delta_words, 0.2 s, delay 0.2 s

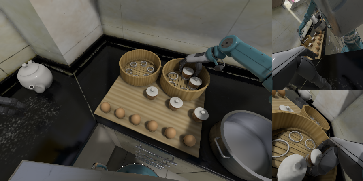R 284 480 468, 0 100 0, -80 0 60, 62, tips 15 8 124, 22 85 125, 4 85 125. L -391 324 138, 0 100 0, -97 0 -26, 96, tips 15 12 123, 21 -106 124, 4 -106 125. Base. Head 6 54. Camera 534, 0 81 58, 100 0 0

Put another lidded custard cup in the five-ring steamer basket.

R left 20 up 44 near 14 ccw 2 open 2t500500500i500500500m500501500 L right 0 B500500500
